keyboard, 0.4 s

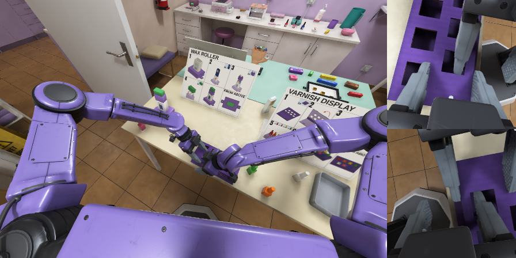R 38 595 222, -46 86 22, 50 5 87, 60. L 36 598 272, 55 77 -33, -49 -2 -87, 58. Base. Head 7 55. Camera 1438, 0 82 58, 100 0 0

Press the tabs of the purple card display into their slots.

R> f1 L> x5
